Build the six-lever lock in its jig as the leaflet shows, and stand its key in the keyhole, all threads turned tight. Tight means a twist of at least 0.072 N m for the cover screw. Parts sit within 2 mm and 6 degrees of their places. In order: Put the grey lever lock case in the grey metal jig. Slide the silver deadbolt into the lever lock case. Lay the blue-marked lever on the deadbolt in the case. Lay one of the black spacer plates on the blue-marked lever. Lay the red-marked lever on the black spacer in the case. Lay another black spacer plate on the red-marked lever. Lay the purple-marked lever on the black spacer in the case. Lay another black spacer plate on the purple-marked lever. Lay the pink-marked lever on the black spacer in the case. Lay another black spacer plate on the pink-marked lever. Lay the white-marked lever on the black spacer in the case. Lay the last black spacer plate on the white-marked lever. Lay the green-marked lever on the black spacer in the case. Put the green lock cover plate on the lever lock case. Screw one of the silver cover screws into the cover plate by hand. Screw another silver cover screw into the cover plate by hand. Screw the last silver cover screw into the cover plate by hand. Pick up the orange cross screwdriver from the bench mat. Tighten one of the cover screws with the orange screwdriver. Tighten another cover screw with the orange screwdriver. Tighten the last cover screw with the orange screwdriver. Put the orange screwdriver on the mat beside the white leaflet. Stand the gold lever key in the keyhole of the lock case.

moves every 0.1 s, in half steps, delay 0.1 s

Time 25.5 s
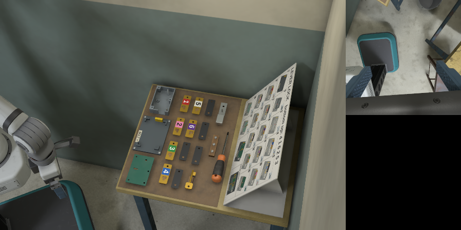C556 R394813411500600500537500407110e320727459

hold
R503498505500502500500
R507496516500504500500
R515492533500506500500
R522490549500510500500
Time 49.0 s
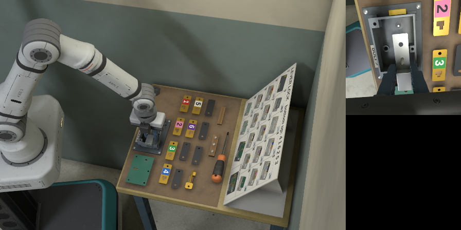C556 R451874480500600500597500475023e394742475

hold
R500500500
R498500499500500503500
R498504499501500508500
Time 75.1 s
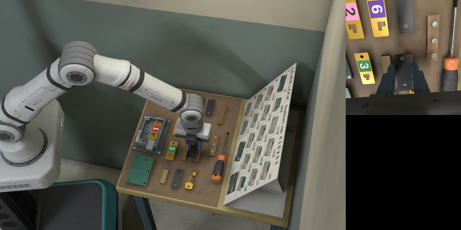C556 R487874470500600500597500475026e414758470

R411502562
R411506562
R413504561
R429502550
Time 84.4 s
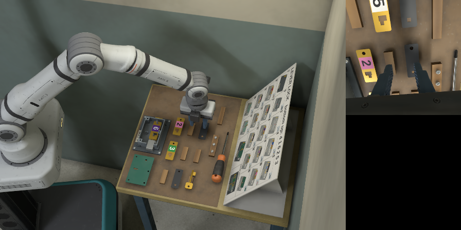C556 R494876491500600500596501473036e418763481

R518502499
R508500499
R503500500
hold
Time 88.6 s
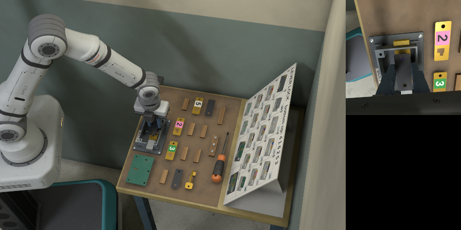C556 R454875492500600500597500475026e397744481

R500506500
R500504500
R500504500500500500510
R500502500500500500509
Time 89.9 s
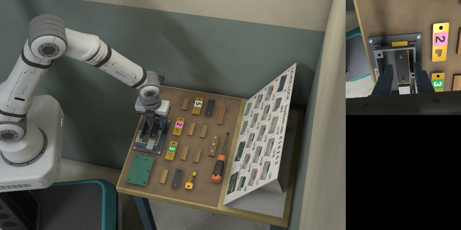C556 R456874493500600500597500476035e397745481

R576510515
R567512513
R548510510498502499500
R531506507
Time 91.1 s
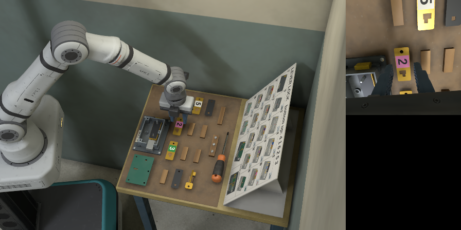C556 R475876497500600500597500475035e409754484

R499528502
R499528502
R498520499
R498514499
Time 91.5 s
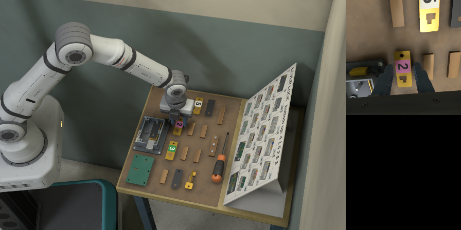C556 R475882497500600500597500475035e411757485

R500508500
hold
R500500500
R500500500500500500490
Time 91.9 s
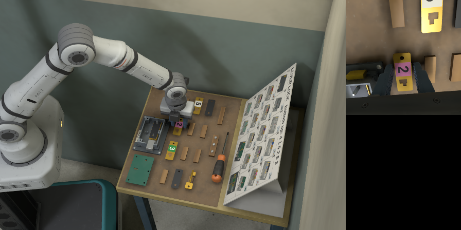C556 R475884497500600500597500475035e412758485

hold
hold
hold
hold
R498492499
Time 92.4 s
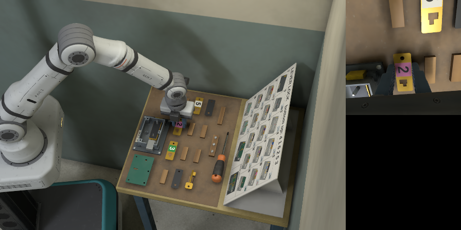C556 R475884497500600500597500475028e412758485

R498484499
R500468500
R496458499
R473456496
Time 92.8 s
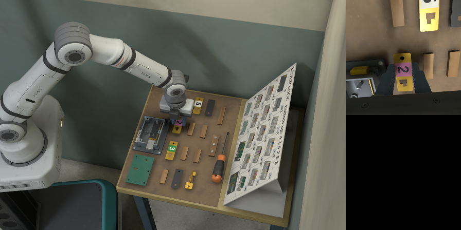C556 R475879497500600500597500475028e411756485

R448466489
R431484483
R427500482
R440506485
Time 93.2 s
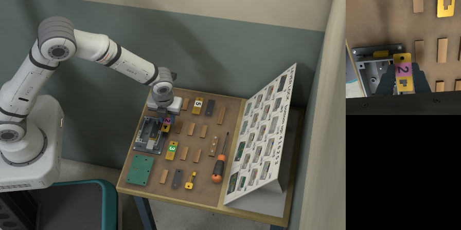C556 R463874494501600500597499475028e402748483

R456504491
R472502493
R483502496
R491500498
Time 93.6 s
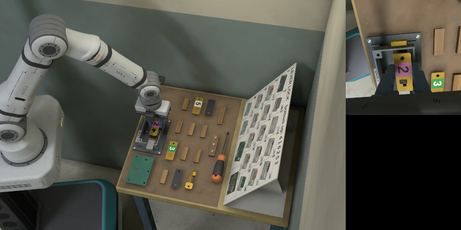C556 R455875492500600500597500475028e397744481

hold
hold
hold
R500502500500498500500
R500506500
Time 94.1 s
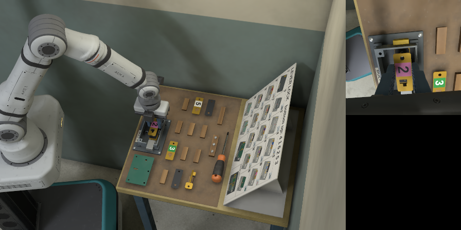C556 R454875492500600500597500475028e397744481

R500508500
R500508500
hold
R500502500500500500510
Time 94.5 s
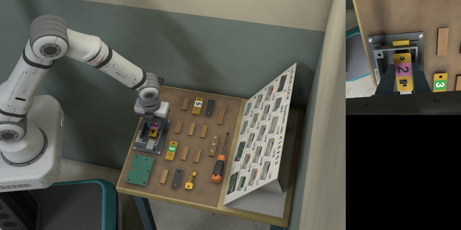C556 R454876492500600500597500476028e398745481

R500502500500500500508
hold
hold
hold
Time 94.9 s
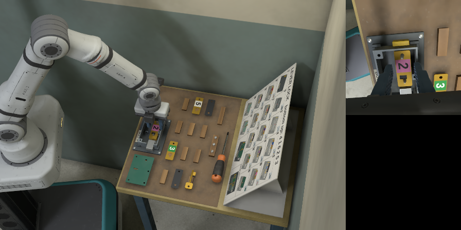C556 R454877492500600500597500476036e398745482

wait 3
R500488500
R502478494
R510480472
R521490445
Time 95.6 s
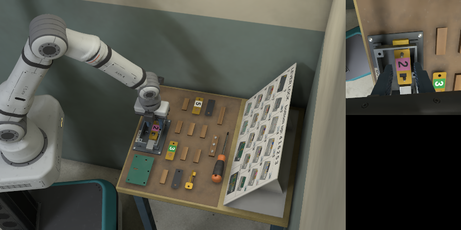C556 R455874491500600500597500476036e397744481

R533500421
R537506406
R539508400
R539508400
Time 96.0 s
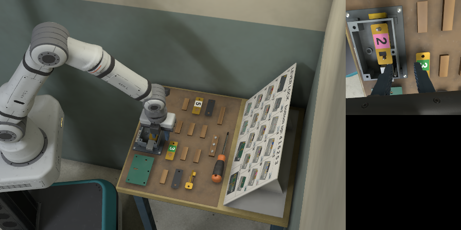C556 R461874476500600500597500476036e400746473

R539508400500502500500
R539508403
R531506420
R522504444
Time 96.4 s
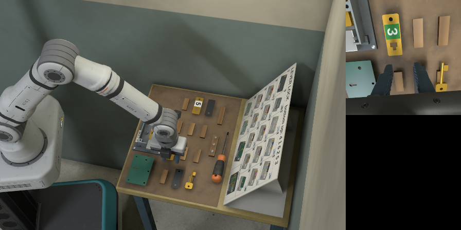C556 R470876454500600500597501475036e406751463

R515502466
R509502479
R503500490
hold
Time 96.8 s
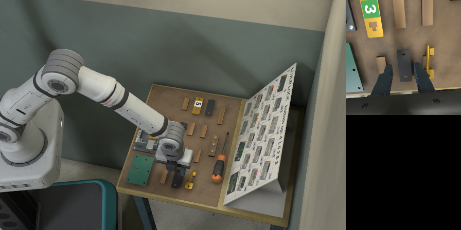C556 R474876445500600500597500475036e408753458

hold
hold
R500512500
R500522500
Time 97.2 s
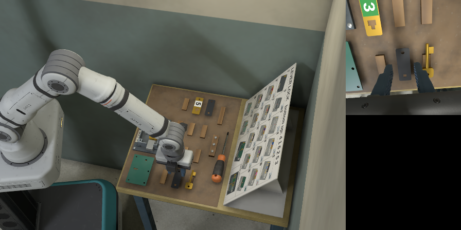C556 R474876445500600500597500475036e408753458

R500528500
R500528500
R500522500
R500512500
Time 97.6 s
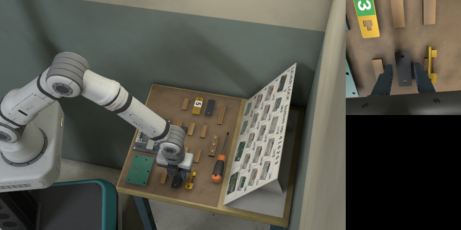C556 R474882445500600500597500475036e411756457

R500506500
R500504500
R500502500
R498500499501500498487
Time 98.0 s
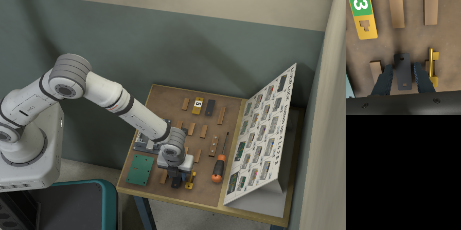C556 R474884445500600500597500475036e412757457

hold
R500500500500500500500
hold
R500498500
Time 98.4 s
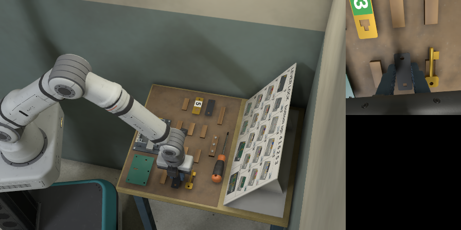C556 R474884445500600500597500475026e412757457

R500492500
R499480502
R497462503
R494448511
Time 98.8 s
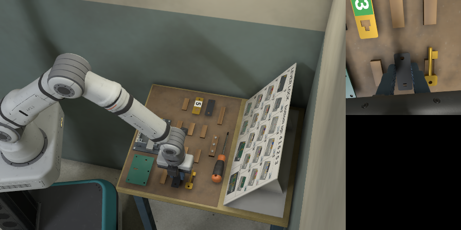C556 R474882445500600500597500475026e411756457

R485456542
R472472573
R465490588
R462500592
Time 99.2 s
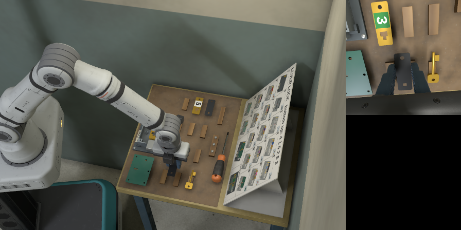C556 R470873453500600500597500475026e404750462

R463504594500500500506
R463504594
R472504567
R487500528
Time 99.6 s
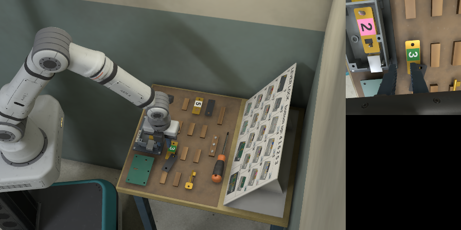C556 R462874474501600499597499475022e400746472

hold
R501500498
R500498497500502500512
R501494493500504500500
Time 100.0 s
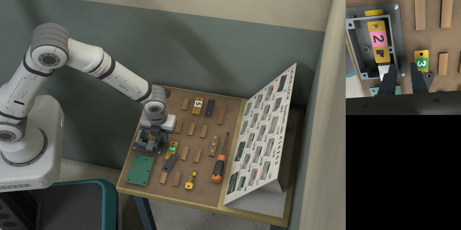C556 R460874477500600500597499475022e399745474

R505494481500506500500
R512500466500512500500
R516506451500520500500
R519510438500526500500
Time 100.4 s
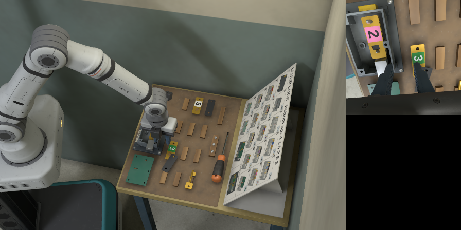C556 R462873473501600500595499470034e400746472

R520512437500526500500
R517510450500520500500
R512506466500514500500
R506502479500508500500
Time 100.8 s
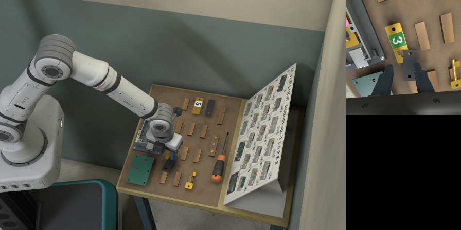C556 R466876461500600500588500453034e403749466

R503502487500504500500
hold
hold
hold
